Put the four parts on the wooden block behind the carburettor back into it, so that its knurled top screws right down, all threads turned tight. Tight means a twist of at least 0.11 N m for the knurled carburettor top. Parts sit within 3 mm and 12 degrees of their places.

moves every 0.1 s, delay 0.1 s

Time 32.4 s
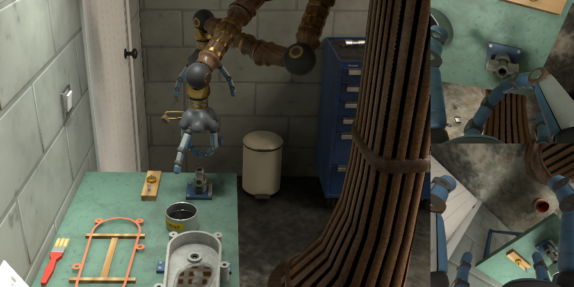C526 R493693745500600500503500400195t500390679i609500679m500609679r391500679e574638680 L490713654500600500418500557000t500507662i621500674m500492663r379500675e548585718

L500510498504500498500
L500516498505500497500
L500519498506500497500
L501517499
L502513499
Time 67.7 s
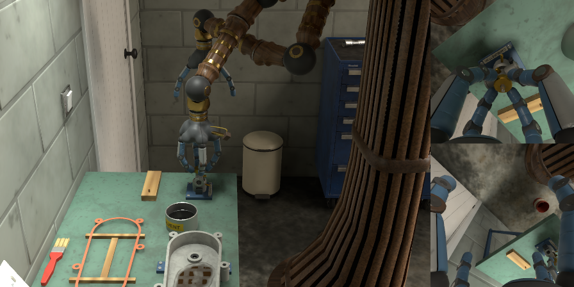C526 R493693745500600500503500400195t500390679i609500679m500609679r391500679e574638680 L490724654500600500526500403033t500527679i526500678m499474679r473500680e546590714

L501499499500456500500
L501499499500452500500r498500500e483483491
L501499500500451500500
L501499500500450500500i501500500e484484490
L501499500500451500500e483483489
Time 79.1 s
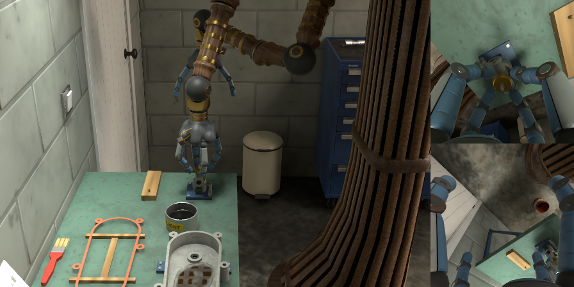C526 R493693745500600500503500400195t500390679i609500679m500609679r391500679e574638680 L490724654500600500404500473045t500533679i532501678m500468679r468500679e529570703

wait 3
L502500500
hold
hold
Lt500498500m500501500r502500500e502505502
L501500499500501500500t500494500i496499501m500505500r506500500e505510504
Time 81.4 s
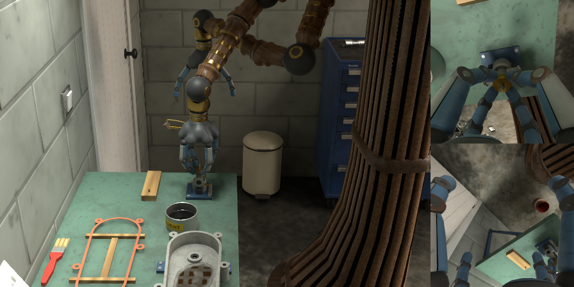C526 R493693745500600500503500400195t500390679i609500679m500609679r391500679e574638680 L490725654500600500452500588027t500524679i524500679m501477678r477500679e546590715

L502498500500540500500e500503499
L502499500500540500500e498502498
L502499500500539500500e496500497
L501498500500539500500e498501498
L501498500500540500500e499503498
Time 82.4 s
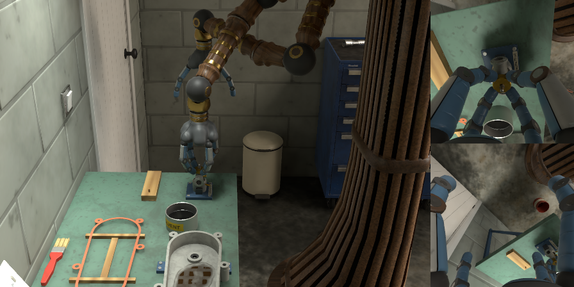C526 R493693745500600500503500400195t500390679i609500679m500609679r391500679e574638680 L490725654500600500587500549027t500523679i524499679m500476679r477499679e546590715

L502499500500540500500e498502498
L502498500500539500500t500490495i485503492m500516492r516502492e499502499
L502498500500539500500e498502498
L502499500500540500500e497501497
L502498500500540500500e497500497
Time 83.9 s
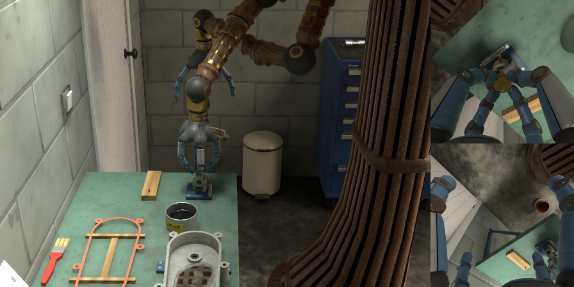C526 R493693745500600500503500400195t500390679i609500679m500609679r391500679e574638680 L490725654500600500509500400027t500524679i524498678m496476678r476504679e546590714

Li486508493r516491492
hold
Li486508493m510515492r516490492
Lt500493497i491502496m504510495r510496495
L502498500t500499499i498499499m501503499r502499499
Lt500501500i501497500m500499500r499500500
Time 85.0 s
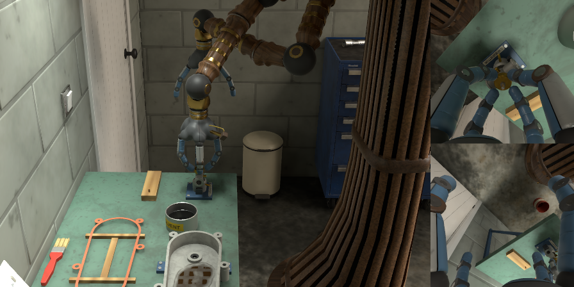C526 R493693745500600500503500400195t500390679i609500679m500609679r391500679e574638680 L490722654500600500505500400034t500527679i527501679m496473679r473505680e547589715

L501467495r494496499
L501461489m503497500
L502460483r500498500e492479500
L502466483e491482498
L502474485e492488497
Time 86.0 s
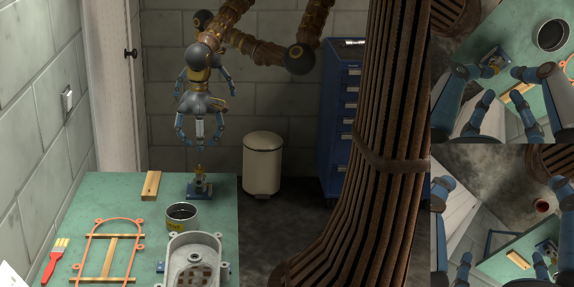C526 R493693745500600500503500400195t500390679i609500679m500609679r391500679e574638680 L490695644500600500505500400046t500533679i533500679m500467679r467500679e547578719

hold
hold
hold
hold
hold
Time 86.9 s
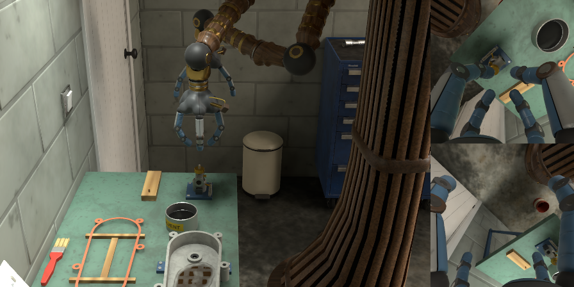C526 R493693745500600500503500400195t500390679i609500679m500609679r391500679e574638680 L490695644500600500505500400046t500533679i533500679m500467679r467500679e547577719

done
